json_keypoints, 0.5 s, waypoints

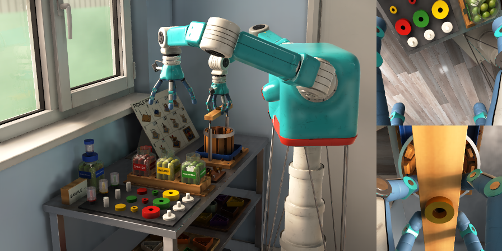R 316 -378 218, 0 -1 -100, 40 -92 1, 49, tips 0 -31 122, 32 0 122, 0 32 122, -32 0 122. L 479 104 370, 0 0 -100, 0 -100 0, 126, tips 0 73 123, 73 0 123, 0 -73 123, -73 0 123. Base. Camera 346 1711 732, 5 -96 -27, -100 -5 -1
{"right": {"points": [316.0, -377.6, 338.4, 302.0, -346.6, 218.3, 329.8, -409.9, 218.6], "thumb": [0.0, -30.9, 121.8], "index": [31.7, 0.0, 122.1], "middle": [0.0, 31.6, 122.3], "ring": [-31.5, 0.0, 122.3]}, "left": {"points": [478.9, 104.2, 489.5, 478.8, 31.2, 369.5, 478.7, 177.3, 369.5], "thumb": [0.0, 72.7, 123.1], "index": [72.8, 0.0, 123.1], "middle": [0.0, -72.8, 123.1], "ring": [-72.8, 0.0, 123.1]}, "base": [0.0, 0.0, 0.000]}

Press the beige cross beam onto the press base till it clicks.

{"right": {"points": [316.9, -376.3, 324.2, 305.1, -352.9, 204.0, 327.0, -402.9, 204.5], "thumb": [0.0, 2.1, 102.8], "index": [-14.3, 0.0, 90.1], "middle": [0.0, -14.4, 88.8], "ring": [14.4, 0.0, 89.2]}, "base": [0.0, 0.0, -0.001]}
